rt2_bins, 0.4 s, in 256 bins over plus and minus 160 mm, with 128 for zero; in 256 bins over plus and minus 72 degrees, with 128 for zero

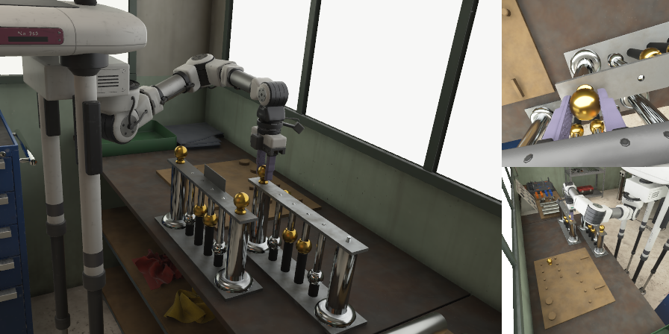R 562 -268 1060, 0 0 -100, -14 -99 0, 36. Base. Camera -270 -1229 1563, 59 72 -36, 79 -60 9

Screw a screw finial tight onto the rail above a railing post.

0 128 128 128 128 128 44 254 128 128 128
